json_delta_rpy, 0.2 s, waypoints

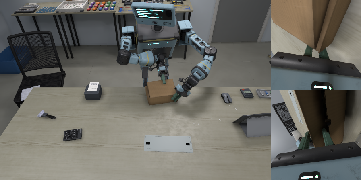R 502 0 109, 81 5 -58, -58 -3 -81, 39. L 628 62 43, 3 -61 -79, -4 79 -61, 18. Base. Camera 1760 -235 1169, -75 0 -66, 6 100 -6

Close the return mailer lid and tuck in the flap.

{"right": {"position": {"x": -5.4, "y": -0.8, "z": -0.8}, "rotation": {"roll": -0.8, "pitch": 7.5, "yaw": -0.1}, "grip": 0.42}, "left": {"position": {"x": 0.1, "y": 0.0, "z": -0.2}, "rotation": {"roll": 0.0, "pitch": 0.0, "yaw": 0.1}}}
